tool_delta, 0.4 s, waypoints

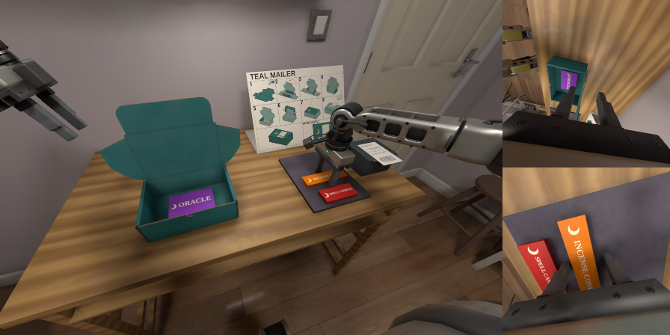R 243 410 425, 0 100 0, -30 0 96, 61. L -372 184 332, 33 94 7, -31 4 95, 40. Base. Head -17 41. Camera 434, 0 66 75, 100 0 0

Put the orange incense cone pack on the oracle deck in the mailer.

R500500500500500500469 L500500500 B500500500 E501500
